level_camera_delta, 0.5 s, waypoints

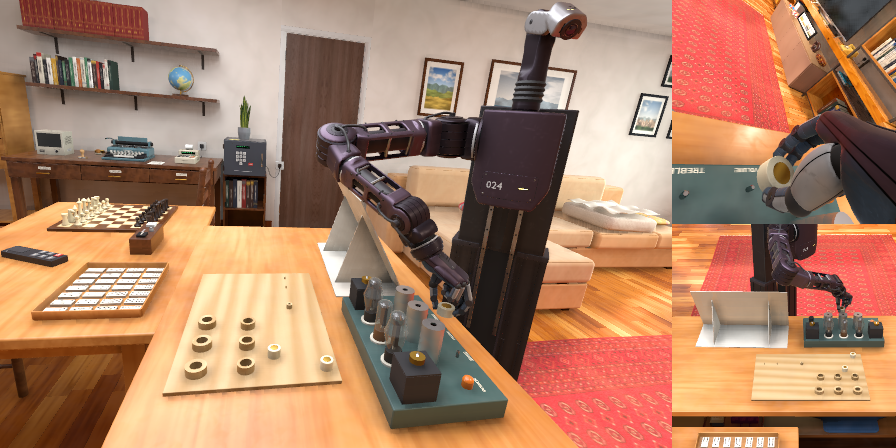R 254 348 659, 1 100 -1, 91 -2 -42, 26, tips 11 19 104, 20 58 105, 5 58 105, -8 36 47, -18 35 43. Base. Camera 1259, 2 28 96, 100 -8 0

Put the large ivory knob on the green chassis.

R499505499499500500485t502514497i499494499m501492498r500500500l500499501 B500500500
